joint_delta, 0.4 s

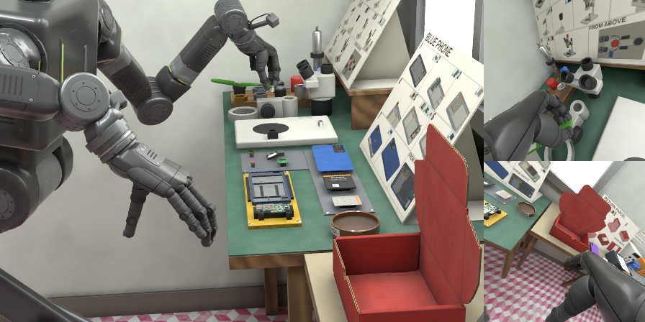R joints 41 110 -43 134 -112 42 -133, 374 -390 868, 0 0 -100, 100 0 0, 96, tips 15 -12 123, 21 106 124, 4 106 125, -13 107 122, -28 104 102. L joints 19 40 24 119 13 -113 54, 408 521 846, 13 -6 -99, -36 -93 1, 8, tips 16 -34 124, 24 -57 125, 6 -56 125, -10 -43 56, -22 -41 51. Torso joints 193. Base. Camera 649 -1332 1329, -16 92 -35, 99 15 -5

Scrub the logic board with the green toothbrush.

R500501500500501499499500 L584550276544575468628492t500487495i499505498m500507497r500500500l501501501 B500500500
